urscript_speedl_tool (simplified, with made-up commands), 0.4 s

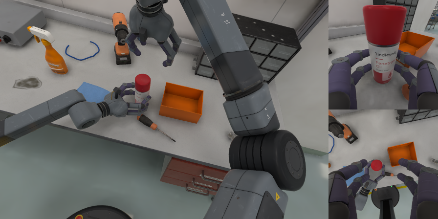R 19 379 479, 13 94 32, 93 0 -37, 80, tips 22 -50 176, 22 49 176, -22 49 176, -22 -49 176. L -16 640 495, 73 26 63, 65 0 -76, 57, tips 22 38 176, 22 -39 175, -22 -40 175, -22 38 175. Camera 707, 11 82 55, 99 -14 0

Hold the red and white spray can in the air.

right: speedl(in_tool([0.000, 0.000, 0.000, 0.00, 0.00, 0.00]), a=5)
right: rq_move(120)
right: set_thumb([0.000, 0.000, 0.000])
right: set_index([0.000, 0.000, 0.000])
right: set_middle([0.000, 0.000, 0.000])
right: set_ring([0.000, 0.000, 0.000])
left: speedl(in_tool([0.103, 0.010, -0.021, -0.01, 0.01, 0.01]), a=5)
left: rq_move(184)
left: set_thumb([0.000, 0.000, 0.000])
left: set_index([0.000, 0.000, 0.000])
left: set_middle([0.000, 0.000, 0.000])
left: set_ring([0.000, 0.000, 0.000])
